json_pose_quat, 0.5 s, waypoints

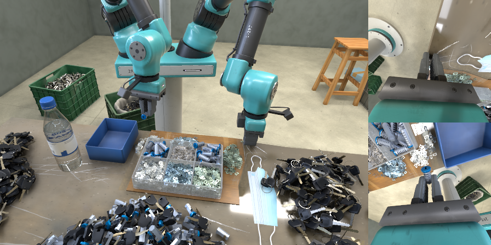R 590 -52 97, 8 -2 -100, -36 -93 -1, 12. L 646 265 10, 0 3 -100, 98 -20 -1, 8. Camera 1210 16 500, -80 5 -59, 6 100 1
{"right": {"position": [0.590, -0.052, 0.097], "rotation": [0.005, 0.982, -0.184, 0.041], "gripper": 0.012}, "left": {"position": [0.646, 0.265, 0.010], "rotation": [0.011, -0.774, -0.633, -0.009], "gripper": 0.008}}

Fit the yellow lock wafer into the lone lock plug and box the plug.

{"right": {"position": [0.590, -0.049, 0.098], "rotation": [0.003, 0.987, -0.154, 0.035], "gripper": 0.000}, "left": {"position": [0.646, 0.265, 0.024], "rotation": [0.011, -0.785, -0.620, -0.006], "gripper": 0.000}}
